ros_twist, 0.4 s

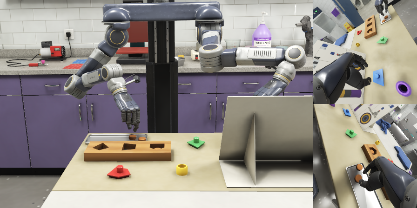R 386 -143 853, 0 -1 -100, 82 57 0, 10, tips 15 29 124, 15 65 126, 7 43 74, -10 40 66, -21 39 60. L 535 324 927, 0 0 -100, -35 94 0, 33, tips 15 -23 124, 24 -71 125, 6 -71 125, -10 -40 66, -21 -39 60. Base. Camera 1757 -85 1324, -96 3 -27, 3 100 -2

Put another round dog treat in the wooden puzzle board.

right_twist: {linear: {x: 0.002, y: 0.001, z: -0.052}, angular: {x: 0.00, y: 0.00, z: 0.00}}
right_gripper: {position: 0.012}
right_thumb: {thumb_x: 0.000, thumb_y: 0.000, thumb_z: 0.000}
right_index: {index_x: 0.000, index_y: 0.000, index_z: 0.000}
right_middle: {middle_x: 0.000, middle_y: 0.000, middle_z: 0.000}
right_ring: {ring_x: 0.000, ring_y: 0.000, ring_z: 0.000}
right_little: {little_x: 0.000, little_y: 0.000, little_z: 0.000}
left_twist: {linear: {x: 0.000, y: 0.000, z: 0.000}, angular: {x: 0.00, y: 0.00, z: 0.00}}
left_gripper: {position: 0.034}
left_thumb: {thumb_x: 0.000, thumb_y: 0.000, thumb_z: 0.000}
left_index: {index_x: 0.000, index_y: 0.000, index_z: 0.000}
left_middle: {middle_x: 0.000, middle_y: 0.000, middle_z: 0.000}
left_ring: {ring_x: 0.000, ring_y: 0.000, ring_z: 0.000}
left_little: {little_x: 0.000, little_y: 0.000, little_z: 0.000}
cmd_vel: {linear: {x: 0.000, y: 0.000}, angular: {z: 0.000}}
